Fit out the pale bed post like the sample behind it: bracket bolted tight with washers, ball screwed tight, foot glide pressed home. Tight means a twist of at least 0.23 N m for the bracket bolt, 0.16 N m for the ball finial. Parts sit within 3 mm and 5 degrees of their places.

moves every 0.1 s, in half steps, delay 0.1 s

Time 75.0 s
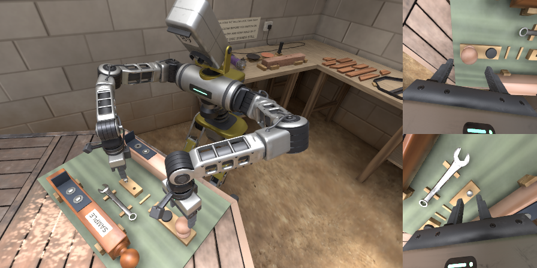C542 R428664368500600500464500593030e409597436 L489648319500600500434500575074e557586342

hold
hold
R500500500
R500502500
R500514500
R500528500
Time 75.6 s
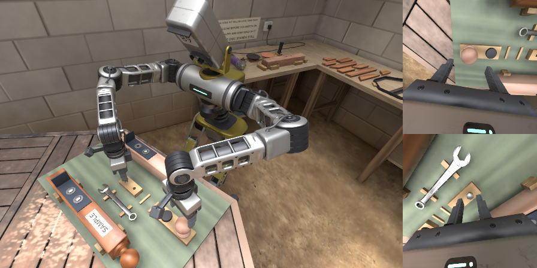C542 R428667368500600500463500593030e409599436 L489648319500600500434500575074e557586342

R500530500
R500522500
R501512502
hold
hold
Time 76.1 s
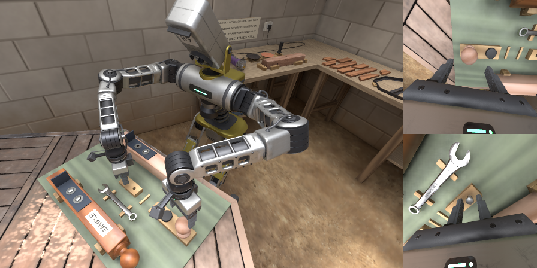C542 R429673368500600500463500593030e409602435 L489648319500600500434500575074e557586342

R500500500500502500470
hold
hold
hold
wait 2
R499472498
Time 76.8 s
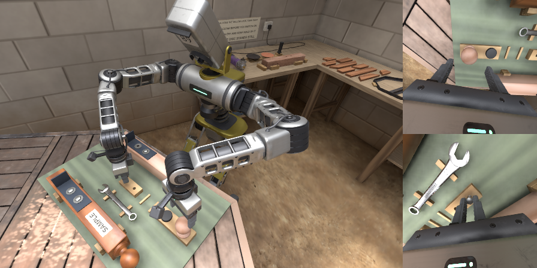C542 R429673368500600500464500593016e409602435 L489648319500600500434500575074e557586342

R500442500
R500418503500498500500
R501410507500490500500
R508424529500462500500
R513448554500434500500e477470544
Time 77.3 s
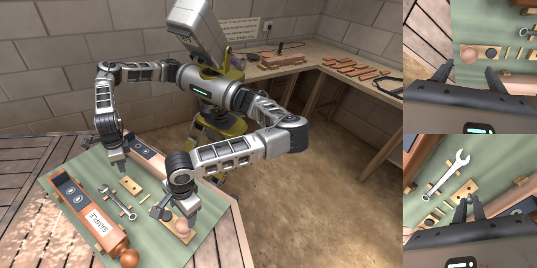C542 R429655369500600500457500590016e409595438 L489648319500600500434500575074e557586342

R515472570500416500500e472482551
R518490573502410499500e470496552
R519498575502408499500e472504551
R518498573502410499500e476504550
R512500560501426502500
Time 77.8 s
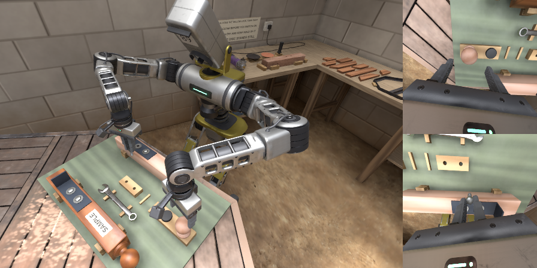C542 R434649388500600499405500531016e401591452 L489648319500600500434500575074e557586342

R508500542501448502500
R506498521502472499500
R502500506
hold
R500500500500500500500
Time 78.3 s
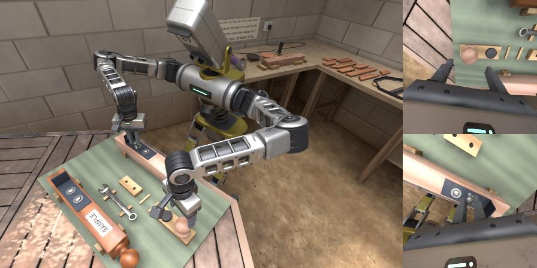C542 R435649396500600500400500497016e399592458 L489648319500600500434500575074e557586342

R500500503
R499502521
R497504538
R497506531
R498510514
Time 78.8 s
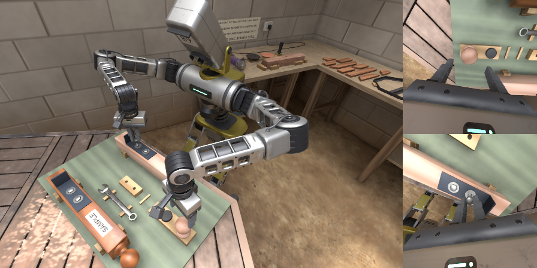C542 R435650402500600500400500497016e397592462 L489648320500600500434500575074e557586342

R501514504
R500514500
R500514500
R500514500
R500508500
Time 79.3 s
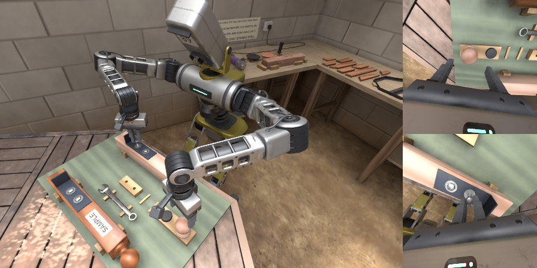C542 R435653402500600500400500497016e396594463 L489648319500600500434500575074e557586342

hold
hold
R500508500
R500516500
R501520502
R501518502500508500500
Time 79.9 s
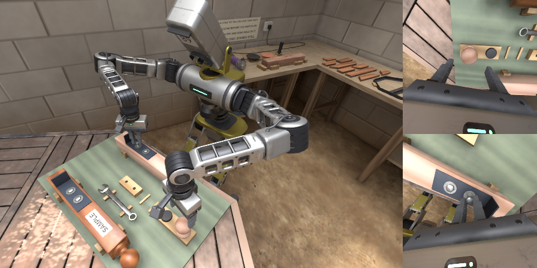C542 R435656402500600500400500497016e396596463 L489648319500600500434500575074e557586342

R500510500500548500500e502494499
R500504500500590500500e503488497
R500500500500610500500
R498500501500614500500
R498500501500614500500e503490500
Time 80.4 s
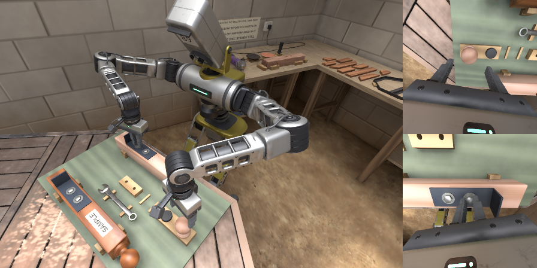C542 R435658402500600500414500552016e396595463 L489648319500600500434500575074e557586342

R497500500500614500500
R497500500500614500500
R498500501500614500500e503488500
R497500503500614500500
R497500503500614500500
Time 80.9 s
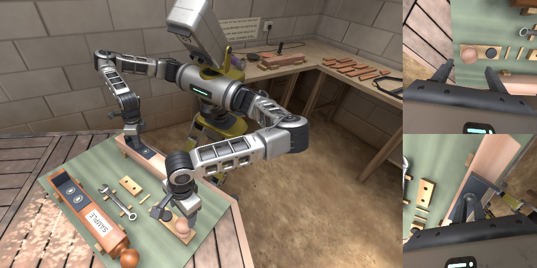C542 R435658402500600500506500600016e397592463 L489648319500600500434500575074e557586342

R497500503500614500500e504486502
R497500503500614500500
R497500503500614500500
R498500504502614499500e506484498
R498500504502614499500
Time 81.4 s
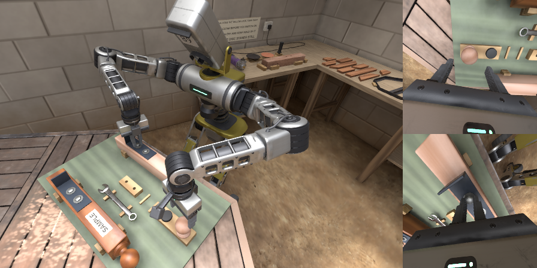C542 R435658402500600499591500542016e398589463 L489648319500600500434500575074e557586342

R498500504500614500500
R500500503502614499500
R500500503502614499500e507484497
R500500503502614499500
R501500504502612499500
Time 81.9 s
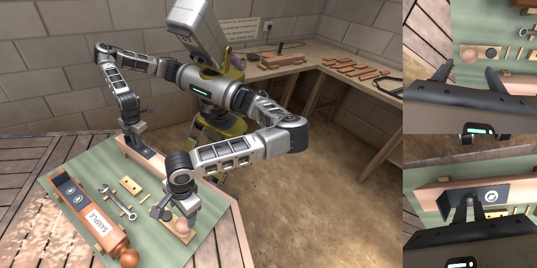C542 R435658402500600499579500439016e399585463 L489648319500600500434500575074e557586342

R501500504502612499500e509482498
R501500502502614499500
R501500502502614499500
R501500502502606499500
R501500502500566500500
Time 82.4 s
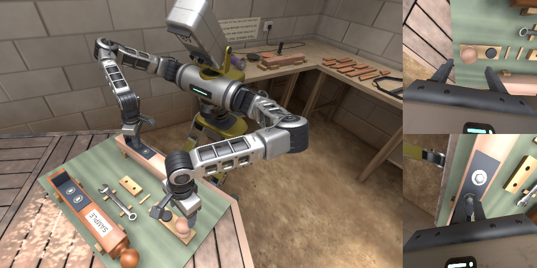C542 R435658402500600500484500401016e401581462 L489648319500600500434500575074e557586342

hold
R501500502502504499500
hold
hold
R501500502500498500510
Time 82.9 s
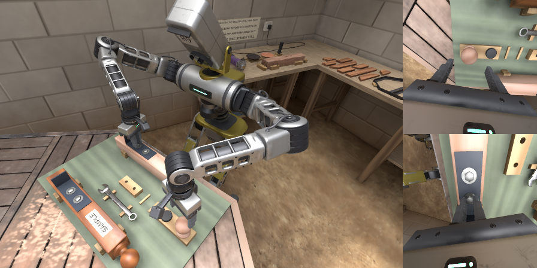C542 R435658402500600500456500410016e402580462 L489648319500600500434500575074e557586342

hold
hold
hold
R499500498500492500500
R500500500500452500500e497504500
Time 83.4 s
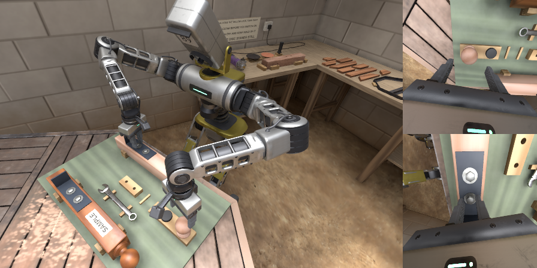C542 R435658403500600500457500410026e402580462 L489648319500600500434500575074e557586342

R500500500500408500500
R500500500500390500500
R499500498500386500500
R499500498500386500500e496514501
R500500500500386500500
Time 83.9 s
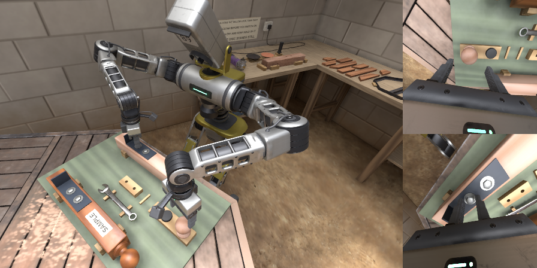C542 R435658402500600500544500410026e400583463 L489648319500600500434500575074e557586342

R500500500500386500500
R500500500500384500500
R500500500500384500500e496510501
R500500500500386500500
R500500500500386500500
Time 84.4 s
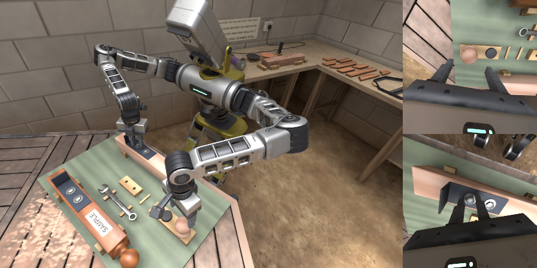C542 R435658402500600500600500497026e398587463 L489648319500600500434500575074e557586342

R500500500500386500500e496512501
R500500500500386500500
R500500500500386500500
R500500500500386500500e495510504
R500500500500384500500
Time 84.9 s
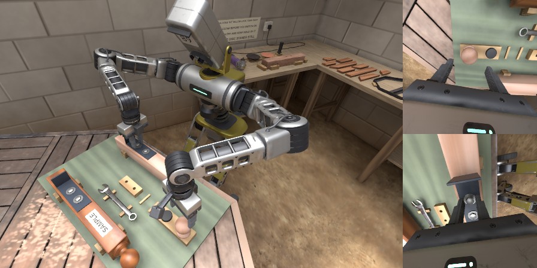C542 R435658402500600500549500587026e397591463 L489648319500600500434500575074e557586342

R500500500500384500500
R500500500500386500500e499508498
R500500500500386500500
R500500500500386500500
R499502498500386500500e497508503
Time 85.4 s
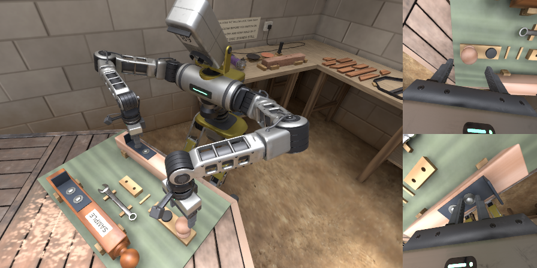C542 R435658402500600500445500584026e397594463 L489648319500600500434500575074e557586342

R499500498500386500500
R500498500500386500500
R500500500500392500500
R500502500500432500500e500500500
R500500500
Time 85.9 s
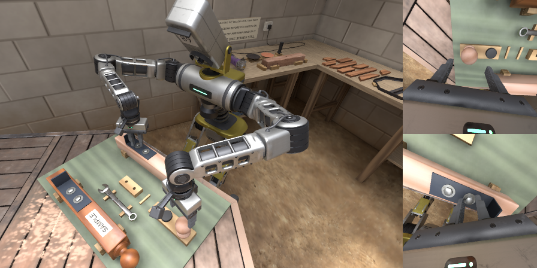C542 R435658402500600500400500497026e396597463 L489648319500600500434500575074e557586342

hold
hold
R500500500500500500474
hold
hold
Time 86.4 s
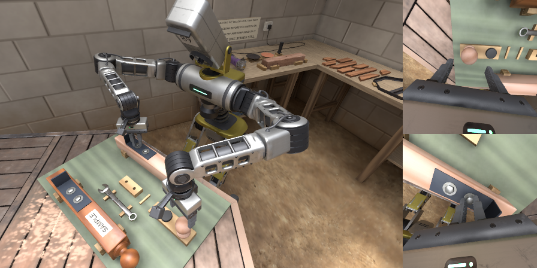C542 R435658402500600500400500493016e396596463 L489648319500600500434500575074e557586342

hold
R500500500500508500500
R500500500500550500500
R500500500501592502500
R499500498501610502500
R497500500500614500500e503488500
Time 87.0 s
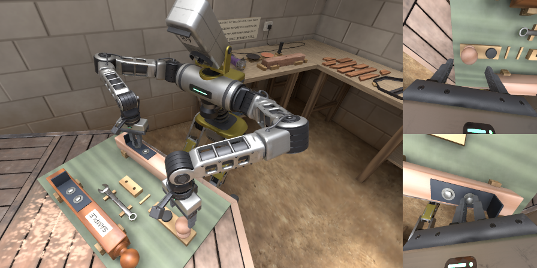C542 R435658402500600500404500529016e396596463 L489648319500600500434500575074e557586342

R498500501500616500500
R500500500500616500500
R500500500500616500500e503488500
R499500498500616500500
R499500498500616500500
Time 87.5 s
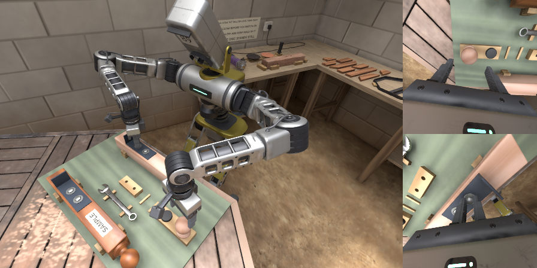C542 R435658402500600500482500598016e397593463 L489648319500600500434500575074e557586342

R500500500500616500500e503486500
R500500500500614500500
R500500500500614500500
R499500498500616500500e504486499
R499500498500616500500
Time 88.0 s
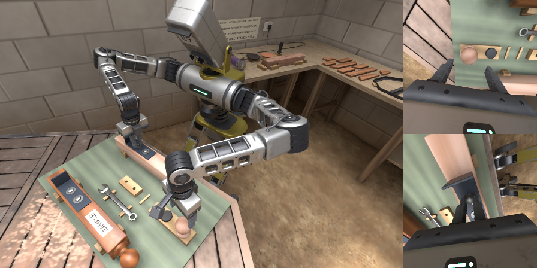C542 R435658402500600500579500561016e398590463 L489648319500600500434500575074e557586342

R499500498500616500500
R500500500500616500500
R500500500500616500500e506482501
R500500500500614500500
R499500498500614500500
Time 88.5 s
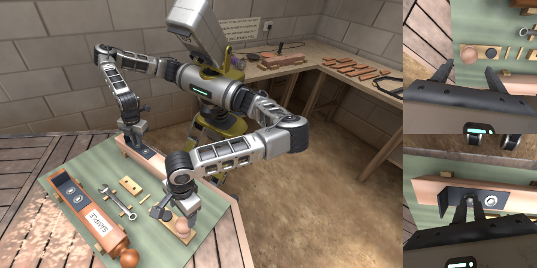C542 R435659402500600500590500457016e399586462 L489648319500600500434500575074e557586342

R499500498500616500500e507482499
R499500498500616500500
R500500500500616500500
R500500500500616500500
R498500501500606500500e509480498
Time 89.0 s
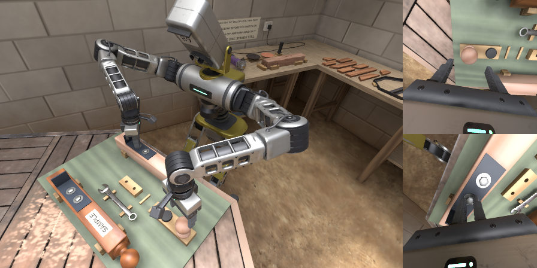C542 R435659402500600500503500400016e401582462 L489648319500600500434500575074e557586342

R499500498500566500500
R499500498500524500500
hold
hold
R498500501500498500510
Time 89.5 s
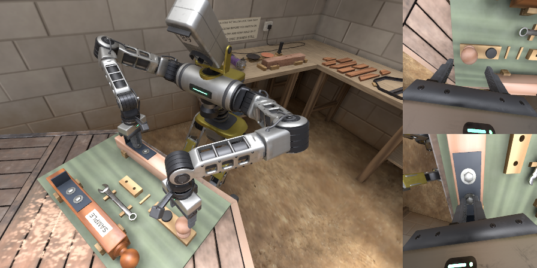C542 R435659402500600500453500412016e402579462 L489648319500600500434500575074e557586342

hold
hold
R500500500500500500500
R502500499500492500500
R502500499500452500500
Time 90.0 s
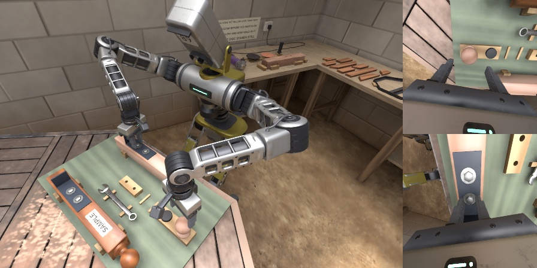C542 R434659402500600500453500412026e402579462 L489648319500600500434500575074e557586342

R500500500500408500500
R498500501500390500500
R500500500500386500500e494514502
R500500500500384500500
R500500500500386500500
